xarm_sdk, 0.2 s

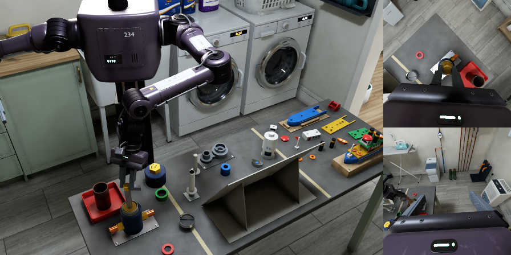R 511 -384 476, 78 35 -52, 41 -91 0, 110. L 547 0 228, 33 -16 -93, -42 -91 0, 21. Base. Camera 1372 111 1107, -78 9 -62, 11 99 1
right.set_servo_cartesian([510.9, -384.0, 476.3, 179.7, -58.5, 24.6])
right.set_gripper_position(850)
left.set_servo_cartesian([547.5, -0.2, 228.2, 179.9, -21.6, -24.9])
left.set_gripper_position(163)
base.move(0.0, 0.0, 0.0)

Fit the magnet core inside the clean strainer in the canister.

left.set_servo_cartesian([547.6, -0.2, 207.1, 179.9, -21.7, -24.9])
left.set_gripper_position(3)
base.move(0.0, 0.1, 0.0)
